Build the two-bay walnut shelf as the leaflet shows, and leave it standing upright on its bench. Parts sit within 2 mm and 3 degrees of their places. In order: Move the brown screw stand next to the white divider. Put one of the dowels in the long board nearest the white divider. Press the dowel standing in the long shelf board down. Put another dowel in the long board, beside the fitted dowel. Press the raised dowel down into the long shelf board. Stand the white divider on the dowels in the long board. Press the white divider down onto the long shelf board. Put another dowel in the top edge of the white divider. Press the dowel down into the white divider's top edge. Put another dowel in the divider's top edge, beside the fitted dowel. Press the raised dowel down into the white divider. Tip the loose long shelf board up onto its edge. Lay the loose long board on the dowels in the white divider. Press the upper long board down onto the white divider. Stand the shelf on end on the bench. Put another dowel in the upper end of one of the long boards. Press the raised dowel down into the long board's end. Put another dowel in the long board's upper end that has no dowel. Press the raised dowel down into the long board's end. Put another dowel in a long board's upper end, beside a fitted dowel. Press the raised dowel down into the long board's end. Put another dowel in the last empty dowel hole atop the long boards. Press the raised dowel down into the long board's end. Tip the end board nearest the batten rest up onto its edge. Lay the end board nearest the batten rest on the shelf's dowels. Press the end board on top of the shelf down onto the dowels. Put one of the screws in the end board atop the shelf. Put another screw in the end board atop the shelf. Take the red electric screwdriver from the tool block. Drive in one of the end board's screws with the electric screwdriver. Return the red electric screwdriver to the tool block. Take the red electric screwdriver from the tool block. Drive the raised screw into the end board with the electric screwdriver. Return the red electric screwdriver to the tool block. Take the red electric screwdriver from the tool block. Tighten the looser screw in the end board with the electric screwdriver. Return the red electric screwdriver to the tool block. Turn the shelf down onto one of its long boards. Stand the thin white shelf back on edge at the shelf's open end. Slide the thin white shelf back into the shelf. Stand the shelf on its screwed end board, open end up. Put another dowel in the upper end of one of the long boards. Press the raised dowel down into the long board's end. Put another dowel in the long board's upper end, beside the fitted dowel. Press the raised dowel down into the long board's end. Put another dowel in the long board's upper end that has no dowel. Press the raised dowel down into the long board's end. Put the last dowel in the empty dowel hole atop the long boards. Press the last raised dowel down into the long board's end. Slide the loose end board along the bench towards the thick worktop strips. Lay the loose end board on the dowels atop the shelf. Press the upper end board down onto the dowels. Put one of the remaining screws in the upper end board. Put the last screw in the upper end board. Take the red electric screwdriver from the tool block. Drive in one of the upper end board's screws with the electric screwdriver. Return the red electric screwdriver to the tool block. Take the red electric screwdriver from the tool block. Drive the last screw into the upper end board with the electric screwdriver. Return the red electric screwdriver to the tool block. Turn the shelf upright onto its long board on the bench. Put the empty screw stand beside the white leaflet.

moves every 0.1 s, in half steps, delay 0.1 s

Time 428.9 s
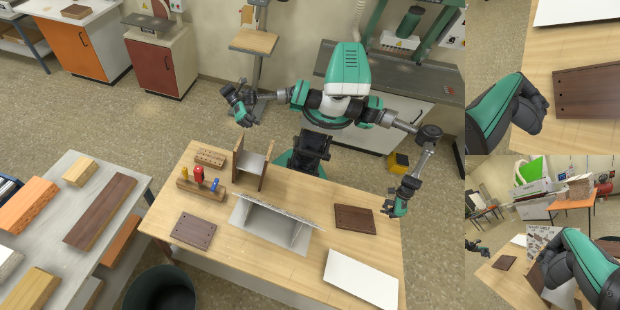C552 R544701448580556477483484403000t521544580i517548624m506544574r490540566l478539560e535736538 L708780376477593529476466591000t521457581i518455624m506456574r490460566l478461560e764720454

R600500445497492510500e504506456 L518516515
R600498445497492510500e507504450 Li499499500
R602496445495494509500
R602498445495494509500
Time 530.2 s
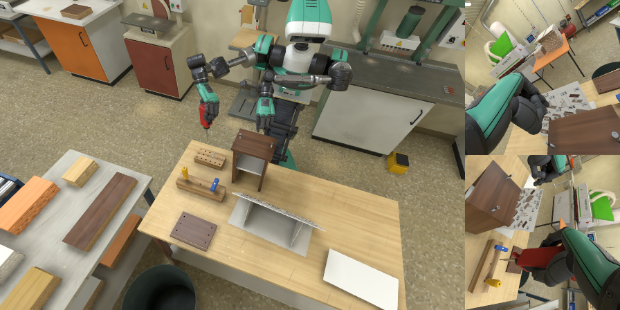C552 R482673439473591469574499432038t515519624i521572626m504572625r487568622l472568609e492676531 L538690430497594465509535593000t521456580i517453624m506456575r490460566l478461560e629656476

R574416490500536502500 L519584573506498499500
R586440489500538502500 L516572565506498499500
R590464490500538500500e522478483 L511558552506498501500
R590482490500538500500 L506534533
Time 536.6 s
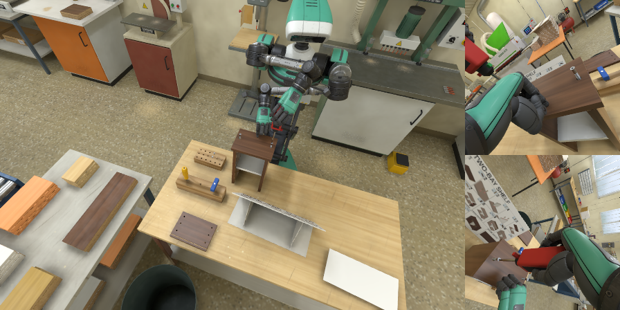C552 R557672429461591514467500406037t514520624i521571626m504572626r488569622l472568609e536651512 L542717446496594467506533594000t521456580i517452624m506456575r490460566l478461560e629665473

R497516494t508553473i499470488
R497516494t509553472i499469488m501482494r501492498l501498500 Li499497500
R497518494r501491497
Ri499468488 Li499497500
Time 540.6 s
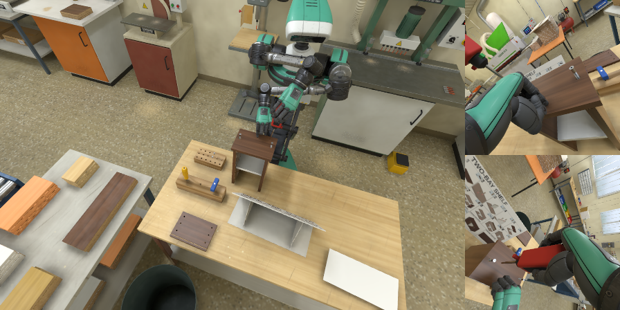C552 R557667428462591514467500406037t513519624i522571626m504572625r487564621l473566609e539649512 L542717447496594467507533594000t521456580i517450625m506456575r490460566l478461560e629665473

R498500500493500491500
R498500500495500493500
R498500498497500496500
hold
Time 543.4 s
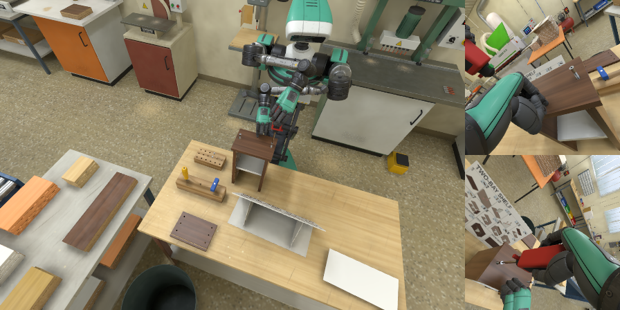C552 R557673430468594509467498406036t514520624i521571625m504572625r487565622l473566609e531651513 L542717447496594467507533594000t521456580i517450625m506456575r490460566l478461560e629665473

R497512494i499468487m500481494r501494498
Ri501467487r501495498
Rr501498499
R495512489r501496499 Li499493501
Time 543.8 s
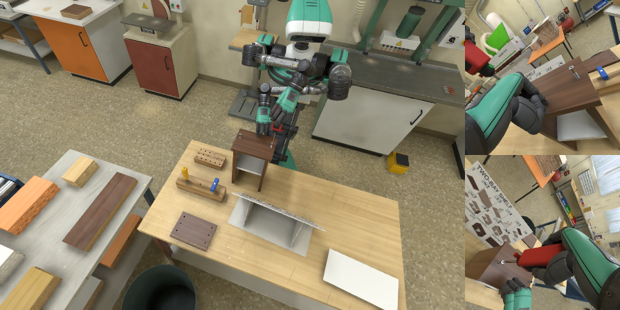C552 R557673430469594509467498406035t516522624i523571626m504573625r487563621l473566609e531651513 L542717447496594467507533594000t521456580i517449625m506456575r490460566l478461560e629665473

R495514489
Rm499479493r500499500
R497514494502502498500r500502501
hold
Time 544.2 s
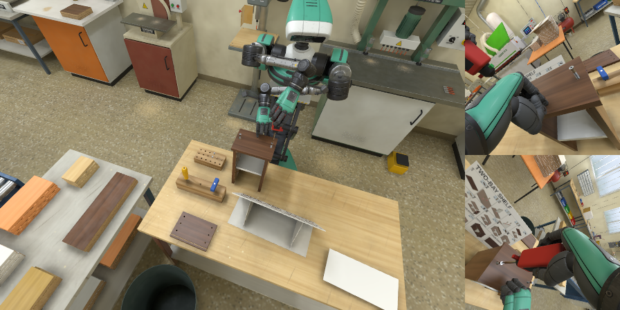C552 R557673429468594509467498406035t514522624i526570626m505573626r488562621l473566609e531651513 L542717447496594467507533594000t521456580i517449625m506456575r490460566l478461560e629665473

hold
hold
Rt513554471r500501500
R495514491t513553471r500498499
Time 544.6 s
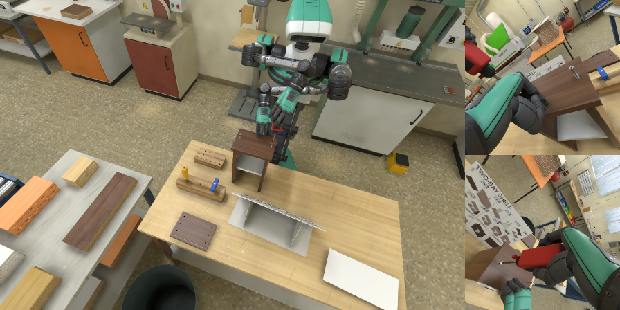C552 R557673430468594509467498406035t513522624i526570626m505573626r488563622l473566609e530652513 L542717447496594467507533594000t521456580i517449625m506456575r490460566l478461560e629665473

hold
R497514492i494467486r500497499
hold
R497514492
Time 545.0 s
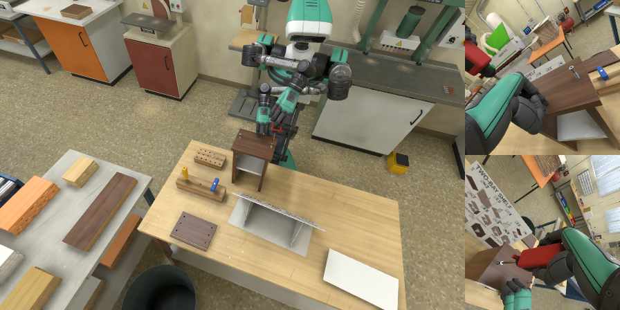C552 R557673430468594509467498406035t514522624i522571626m504573626r487561621l473566609e530652513 L542717447496594467507533594000t521456580i517449625m506456575r490460566l478461560e629665473

Rt513553471i499467487m501480493r501501500
R495514491r501502500
hold
Ri495466486m500479493r500497499
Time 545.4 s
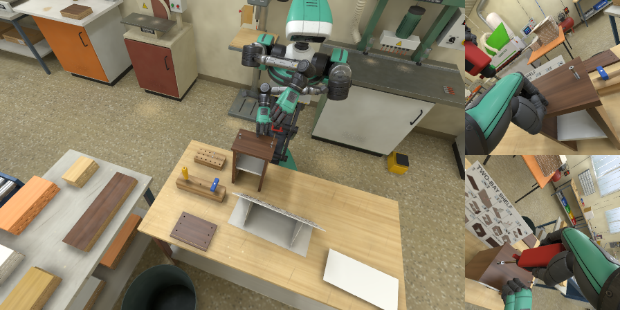C552 R557673430469595509467498406035t515522624i525571626m505573626r488562621l473566609e530652513 L542717447496594467507533594000t521456580i517449625m506456575r490460566l478461560e629665473

Rr500494498
hold
R495514491t513553470r501500500
hold
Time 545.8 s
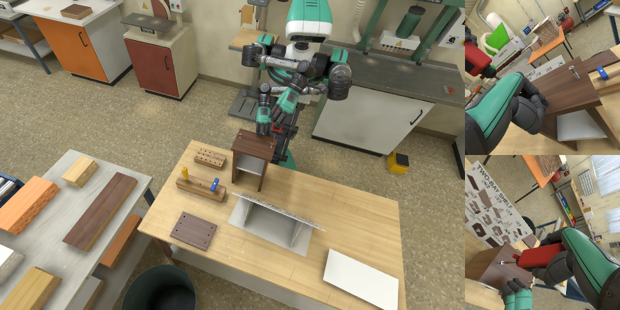C552 R557674430469594509467498405035t515522624i523571626m504573626r487560620l473566609e530652513 L542717447496594467507533594000t521456580i517449625m506456575r490460566l478461560e629665473

hold
hold
Rt513553471i497466486r500498500
hold
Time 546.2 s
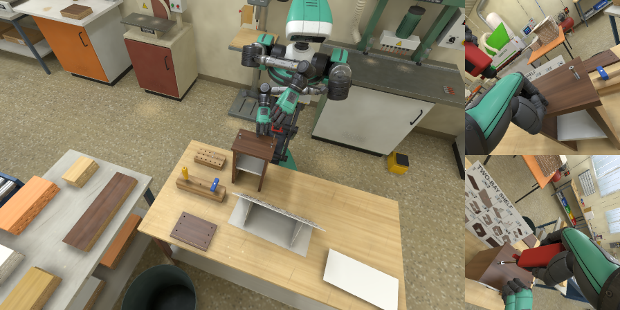C552 R557674429469595509468498405035t515522624i523571626m504573626r488561621l473566609e530652513 L542717447496594467507533594000t521456580i517449625m506456575r490460566l478461560e629665473

hold
Rr500503501
hold
hold
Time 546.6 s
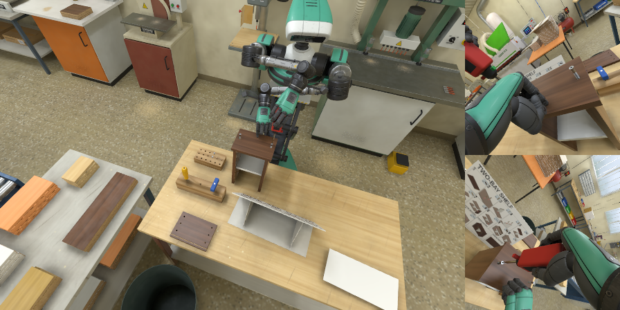C552 R557674429469594509468498405035t515522624i523571626m504573626r488562622l473566609e530652513 L542717447496594467507533594000t521456580i517449625m506456575r490460566l478461560e629665473

Rr500500499
hold
Rr500497499
Rr501494498
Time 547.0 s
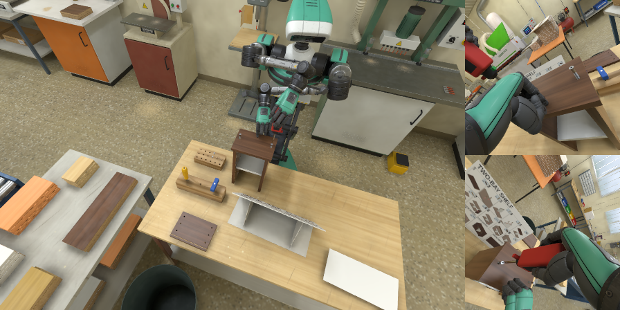C552 R557674429469594509468498405035t515522624i523571626m504573626r487562621l473566609e530652513 L542717447496594467507533594000t521456580i517449625m506456575r490460566l478461560e629665473

hold
Rr500499500
Rr500501500
hold
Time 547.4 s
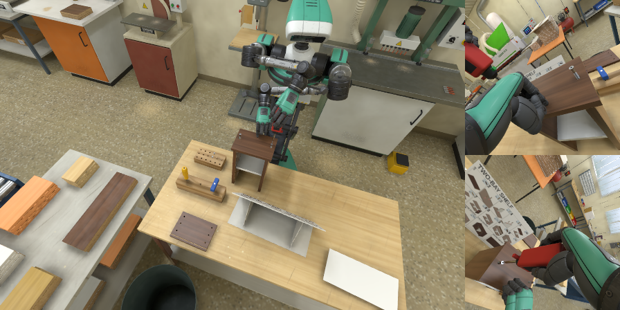C552 R557674429469595509468499405035t516522624i523571626m504573626r488561621l473566609e530652513 L542717447496594467507533594000t521456580i517449625m506456575r490460566l478461560e629665473

hold
R495508493r501498499
hold
R495510493r500497499
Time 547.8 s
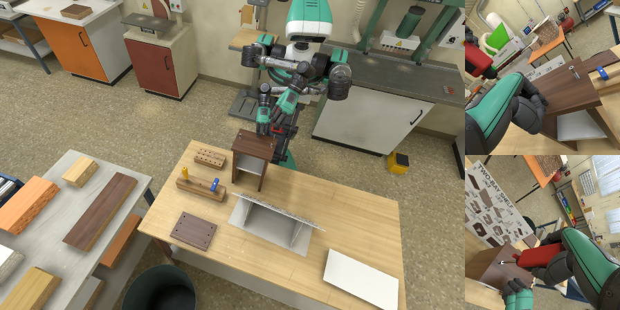C552 R557675430469595509468499405035t516522624i523571626m504573626r488561620l473566609e530652513 L542717447496594467507533594000t521456580i517449625m506456575r490460566l478461560e629665473

R495510493
R495510493
R495512493r501500500
hold
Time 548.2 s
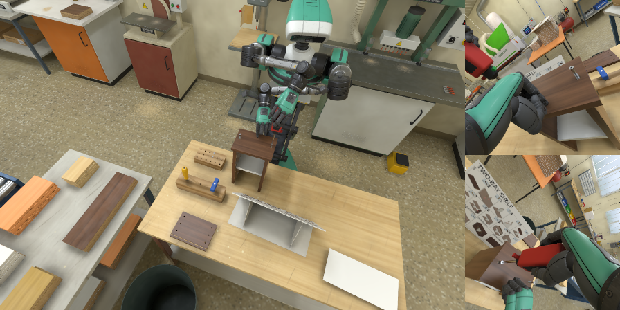C552 R557675430469595509468498405035t516522624i523571626m504573626r487560620l473566609e529652513 L542717447496594467507533594000t521456580i517449625m506456575r490460566l478461560e629665473

hold
Rr500498499
hold
hold
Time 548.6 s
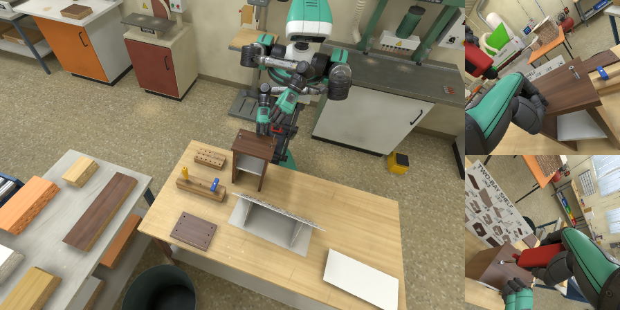C552 R557675430469595509468498405035t516522624i523571626m504573626r488561620l473566609e529652513 L542717447496594467507533594000t521456580i517449625m506456575r490460566l478461560e629665473

R495512491
hold
hold
R497512494
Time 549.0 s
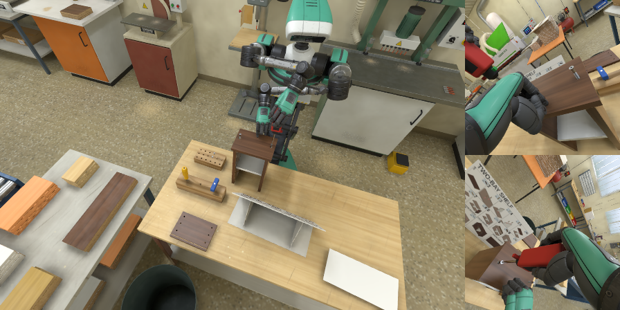C552 R557675430469595509468498405035t516522624i523571626m504573626r488561620l473566609e529652513 L542717447496594467507533594000t521456580i517449625m506456575r490460566l478461560e629665473

hold
Li499492501
R495512491
hold
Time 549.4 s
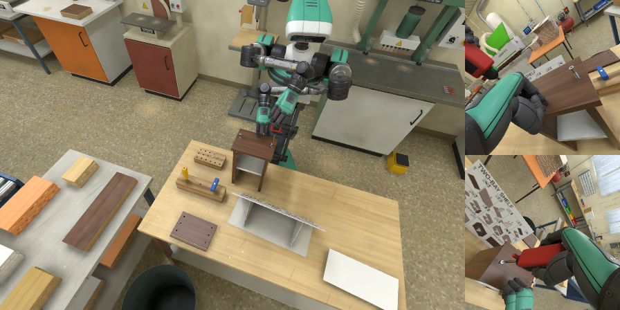C552 R557675430469595509468498405035t515522624i523571626m504573626r488561620l473566609e529653513 L542717447496594467507533594000t521456580i517449625m506456575r490460566l478461560e629665473

R495512491
hold
hold
R497512492
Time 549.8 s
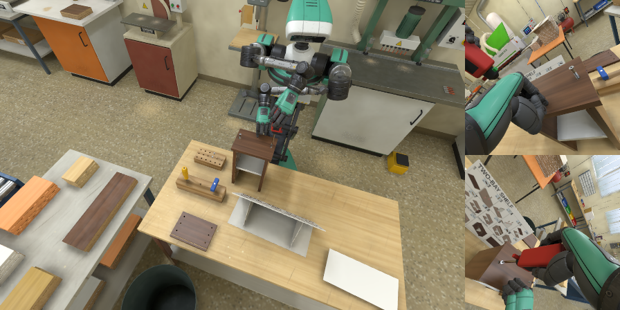C552 R557675430469595509468498405035t515522624i523571626m504573626r488561620l473566609e529653513 L542717447496594467507533594000t521456580i517449625m506456575r490460566l478461560e629665473

hold
R495512493
R495512493
hold
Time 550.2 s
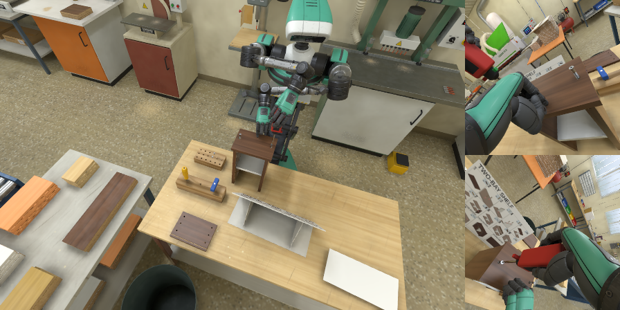C552 R557675430469595509468498405035t515522624i523571626m504573626r488561620l473566609e528653513 L542717447496594467507533594000t521456580i517449625m506456575r490460566l478461560e629665473

R497512492t514554470r501497500
hold
Rm500479492r501499500
R495514491r500503501
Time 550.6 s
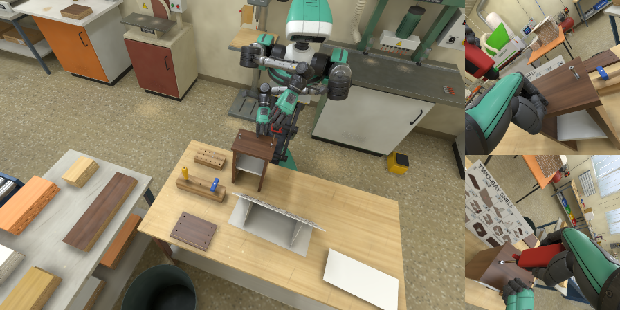C552 R557676430469595509468498405036t515522624i523571626m504573626r488561621l473566609e529653513 L542717447496594467507533594000t521456580i517449625m506456575r490460566l478461560e629665473

hold
Rr501500500
hold
hold
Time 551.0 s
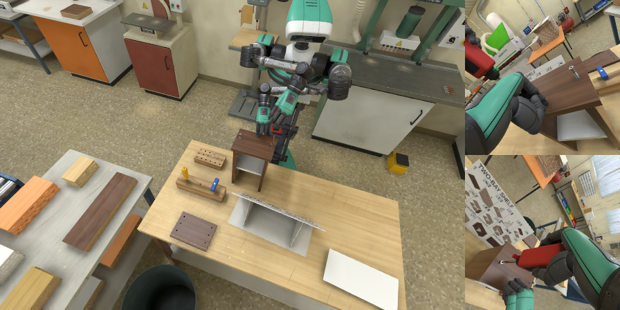C552 R557676430469595509468498405036t515522624i523571626m505573625r488562621l473566609e528653513 L542717447496594467507533594000t521456580i517449625m506456575r490460566l478461560e629665473

Rr500498499
R495514493
hold
Li499493501
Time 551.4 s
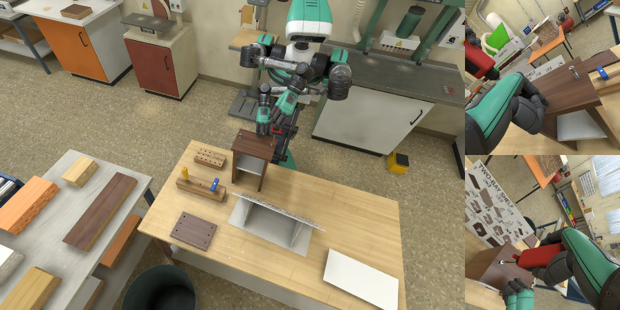C552 R557676430469595508468498405036t515522624i523571626m505573625r488562621l473566609e528653513 L542717447496594467507533594000t521456580i517449625m506456575r490460566l478461560e629665473

hold
hold
hold
Rt516554470r500497499
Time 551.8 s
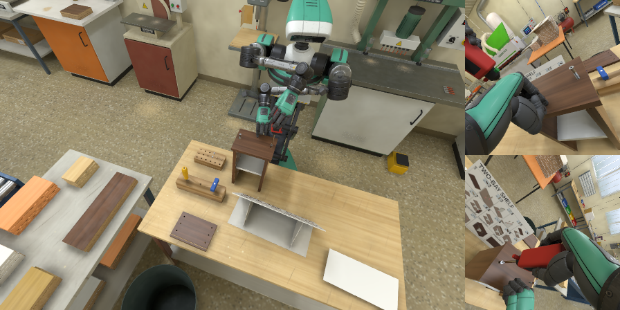C552 R557676430469595508469498405036t515522624i523571626m505574625r488562621l473566609e528653513 L542717447496594467507533594000t521456580i517449625m506456575r490460566l478461560e629665473

R495512493
hold
Rr501499500
R495512491
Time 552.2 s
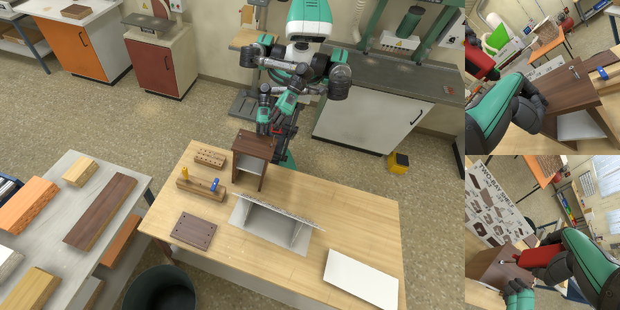C552 R557676430469595508469498405036t515522624i523571626m505573625r488561621l473566609e528653513 L542717447496594467507533594000t521456580i517449625m506456575r490460566l478461560e629665473

hold
Rr500501500
hold
hold
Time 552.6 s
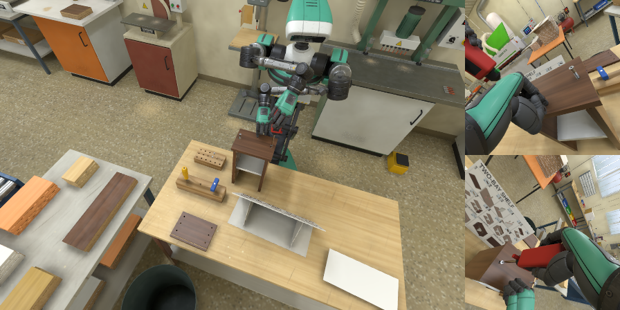C552 R557677430469595509469498405036t515522624i523571626m505573625r488562621l473566609e528653513 L542717447496594467507533594000t521456580i517449625m506456575r490460566l478461560e629665473

Rr500498499
hold
hold
hold
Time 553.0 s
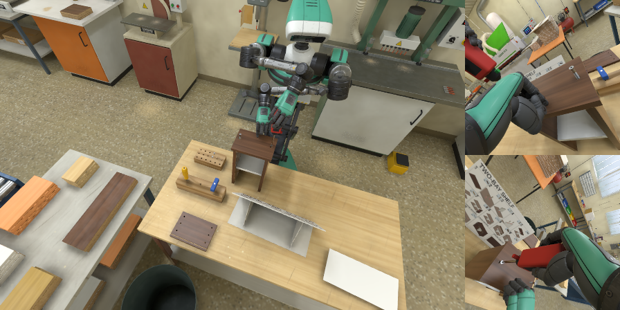C552 R557677430469595509469498405036t515522624i523571626m505573625r488561621l473566609e528653513 L542717447496594467507533594000t521456580i517449625m506456575r490460566l478461560e629665473

hold
hold
hold
hold
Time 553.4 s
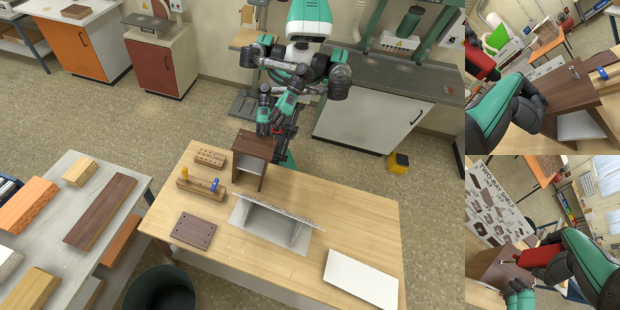C552 R557677430469595509469498405036t516521624i523571626m505573625r488561621l473566609e528653513 L542717447496594467507533594000t521456580i517449625m506456575r490460566l478461560e629665473

hold
hold
hold
hold
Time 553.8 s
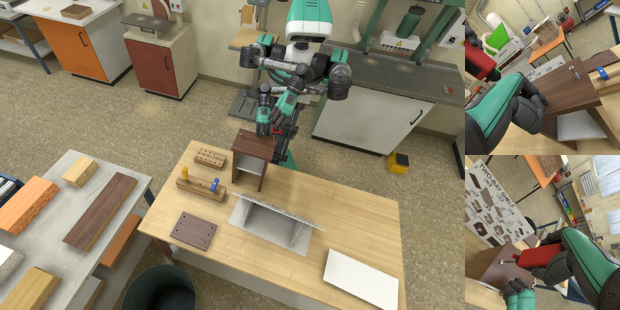C552 R557677430469595509469498405036t516521624i523571626m505573625r488561620l473566609e528653513 L542717447496594467507533594000t521456580i517449625m506456575r490460566l478461560e629665473

hold
hold
hold
R497508494
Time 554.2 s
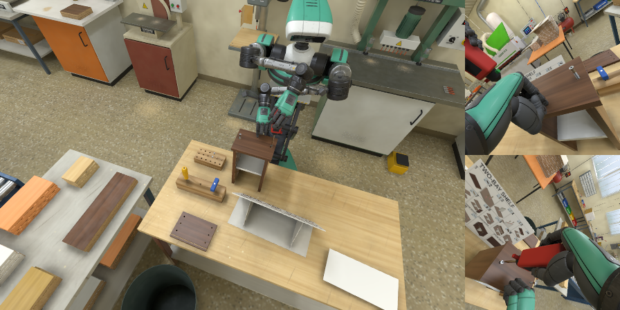C552 R557677430469595509469498405036t516521624i523571626m505573625r488561620l473566609e528653513 L542717447496594467507533594000t521456580i517449625m506456575r490460566l478461560e629665473

R497510494
R499512494
hold
hold
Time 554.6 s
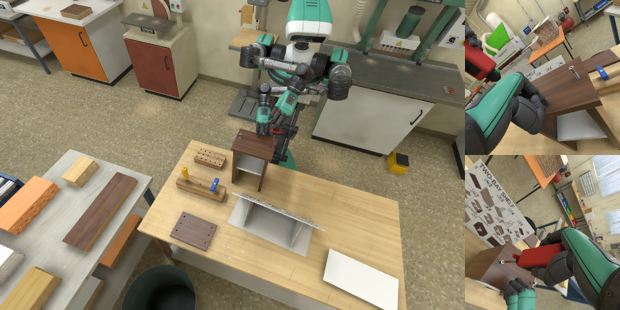C552 R557677430469595509469498405036t517521624i523571626m505573625r488560620l473566609e528653513 L542717447496594467507533594000t521456580i517449625m506456575r490460566l478461560e629665473

R497512494
R497514494
hold
hold
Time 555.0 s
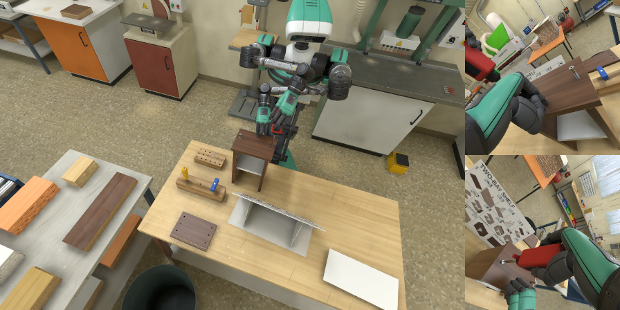C552 R557677430468595508469498405036t516521624i523571626m505573625r488560620l473566609e528653513 L542717447496594467507533594000t521456580i517449625m506456575r490460566l478461560e629665473

hold
hold
hold
hold
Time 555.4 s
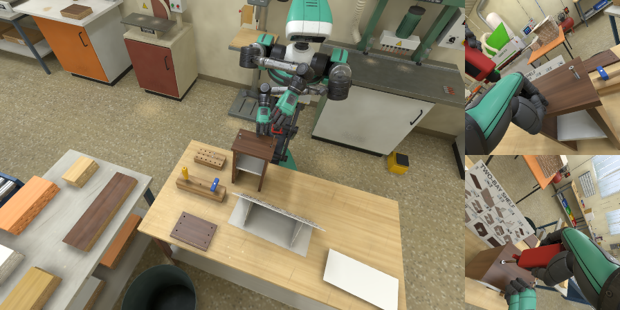C552 R558677430468595508469498405036t516521624i523571625m505573625r488560620l473566609e528653513 L542717447496594467507533594000t521456580i517449625m506456575r490460566l478461560e629665473

Li499492501
R495514491
hold
hold
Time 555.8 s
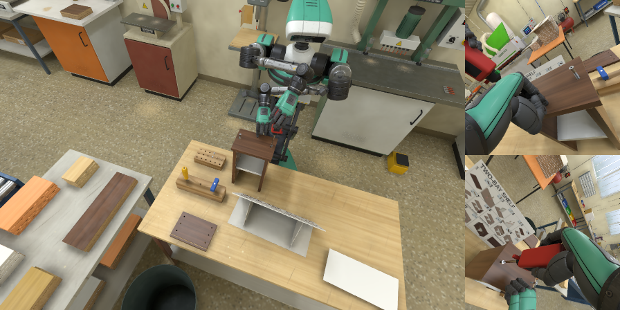C552 R558677430468595508469498405036t516521624i523571625m505574625r488561620l473566609e528654513 L542717447496594467507533594000t521456580i517449625m506456575r490460566l478461560e629665473

hold
hold
hold
hold
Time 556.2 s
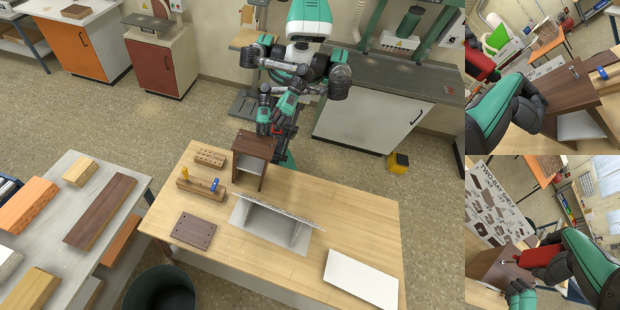C552 R558678430468595508469498405036t515521624i523570625m505574625r488561620l473566609e528654513 L542717447496594467507533594000t521456580i517449625m506456575r490460566l478461560e629665473

R495512493
hold
hold
R493512493
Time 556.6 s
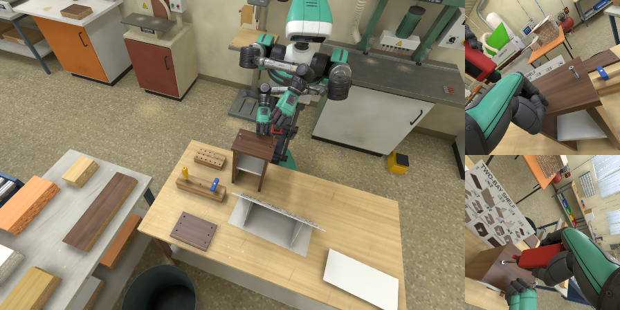C552 R558678430468595508469498405036t515521624i523570625m505574625r488561620l473566609e528654513 L542717447496594467507533594000t521456580i517449625m506456575r490460566l478461560e629665473

hold
R495512493
hold
hold
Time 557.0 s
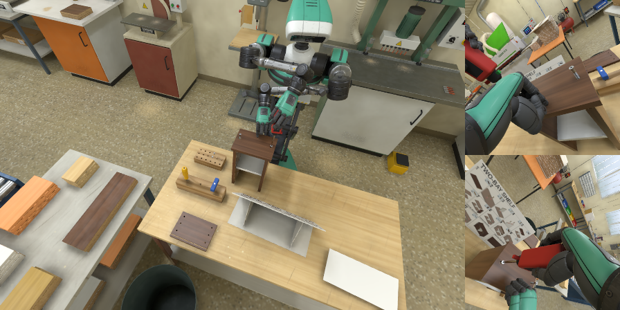C552 R557678430469595508469498405036t515521624i523570625m505574625r488561620l473566609e528654513 L542717447496594467507533594000t521456580i517449625m506456575r490460566l478461560e629665473

R495512493
hold
R495514493 Li499493501
hold
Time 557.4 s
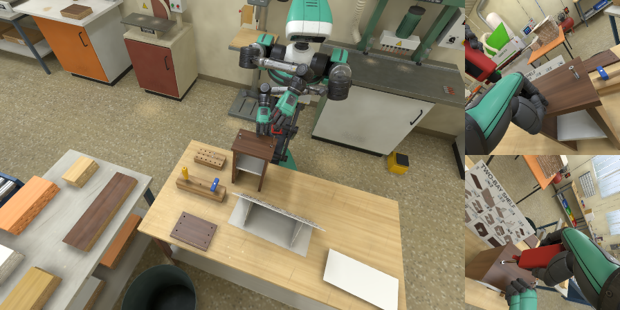C552 R558678430468595508469498405036t515521624i523570625m505574625r488561620l473566609e527654513 L542717447496594467507533594000t521456580i517449625m506456575r490460566l478461560e629665473

hold
hold
hold
hold
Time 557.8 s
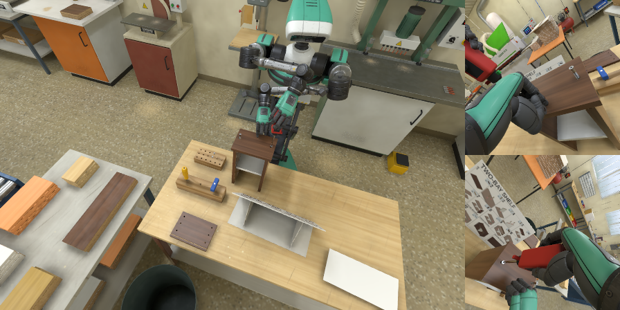C552 R558678430468595508469498405036t515521624i523570625m505574625r488561620l473566609e527654513 L542717447496594467507533594000t521456580i517449625m506456575r490460566l478461560e629665473

hold
hold
hold
R495514493
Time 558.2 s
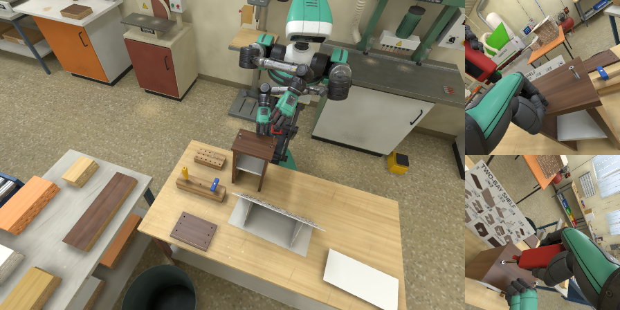C552 R558678430468595508469498405036t515521624i524570625m505575625r488561620l473566609e527654513 L542717447496594467507533594000t521456580i517449625m506456575r490460566l478461560e629665473

hold
hold
hold
hold
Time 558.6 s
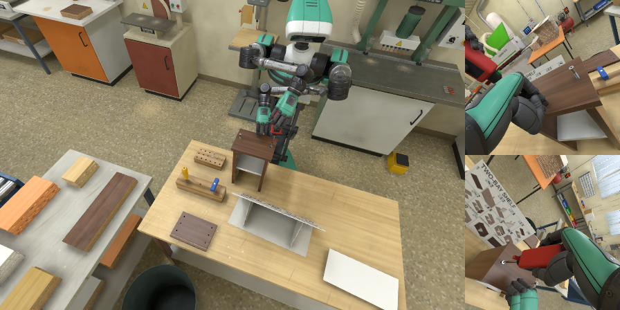C552 R558678430468595508469498405036t514521624i524570625m505575625r488561620l473566609e527654513 L542717447496594467507533594000t521456580i517449625m506456575r490460566l478461560e629665473

hold
hold
R493514493
hold
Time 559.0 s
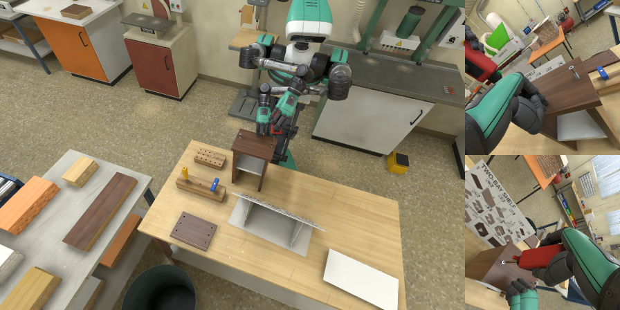C552 R558678430468595508469498405036t514521624i524570625m505575625r488561620l473566609e527654513 L542717447496594467507533594000t521456580i517449625m506456575r490460566l478461560e629665473

hold
hold
hold
hold
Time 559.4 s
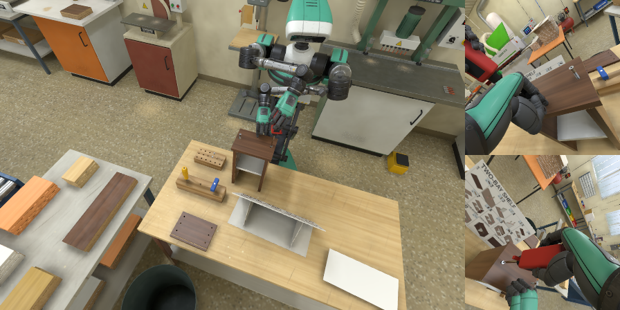C552 R557679430468595508469498405036t514521624i524570625m505575625r488561620l473566609e527654513 L542717447496594467507533594000t521456580i517449625m506456575r490460566l478461560e629665473

hold
hold
R495512493
hold
